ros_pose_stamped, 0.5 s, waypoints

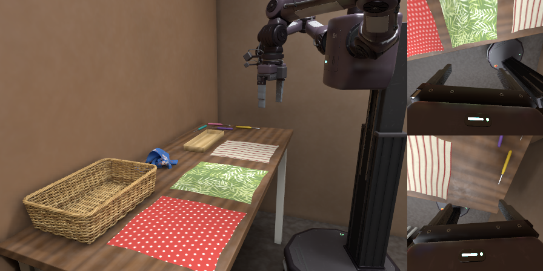R 359 -359 253, 0 0 -100, 0 -100 0, 110. L 401 281 313, 1 0 -100, -57 -82 0, 110. Base. Camera 539 1264 489, 9 -95 -29, -100 -8 -3
right_pose: {position: {x: 0.3586, y: -0.3595, z: 0.2530}, orientation: {x: 1.000, y: 0.000, z: 0.001, w: 0.000}}
right_gripper: {position: 0.1100}
left_pose: {position: {x: 0.4008, y: 0.2813, z: 0.3134}, orientation: {x: -0.954, y: 0.300, z: -0.003, w: 0.001}}
left_gripper: {position: 0.1100}
base: {forward: 0.0000, left: 0.0000, turn_left: 0.000}

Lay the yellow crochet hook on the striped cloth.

right_pose: {position: {x: 0.3628, y: -0.3609, z: 0.2511}, orientation: {x: 1.000, y: 0.000, z: 0.000, w: 0.000}}
left_pose: {position: {x: 0.4048, y: 0.2798, z: 0.3122}, orientation: {x: -0.954, y: 0.300, z: -0.001, w: 0.002}}
base: {forward: 0.0902, left: -0.0164, turn_left: -0.141}
